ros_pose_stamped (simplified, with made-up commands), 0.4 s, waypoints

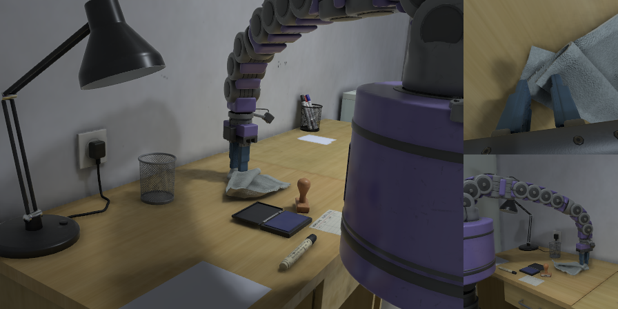R 627 -329 787, -1 0 -100, -95 31 1, 28. Camera -96 731 1172, 56 -79 -27, -81 -59 4
pose: {position: {x: 0.6272, y: -0.3288, z: 0.7872}, orientation: {x: 0.587, y: -0.809, z: -0.002, w: 0.003}}
gripper: {position: 0.0278}

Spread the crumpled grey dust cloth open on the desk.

pose: {position: {x: 0.6270, y: -0.3285, z: 0.7754}, orientation: {x: 0.588, y: -0.809, z: 0.000, w: 0.001}}
gripper: {position: 0.0153}
